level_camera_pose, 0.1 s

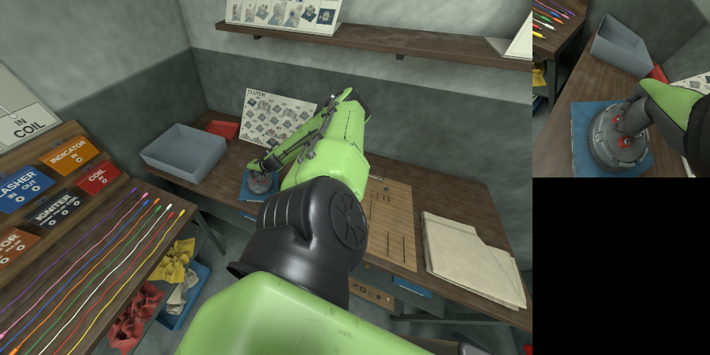R -52 671 513, 0 100 0, -72 0 69, 4, tips 15 34 125, 15 61 126, 7 44 66, -10 42 59. Base. Head -66 52. Camera 760, 0 79 61, 100 0 0
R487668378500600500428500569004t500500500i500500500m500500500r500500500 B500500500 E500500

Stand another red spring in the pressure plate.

R487668378500600500428500569000t501504498i500496498
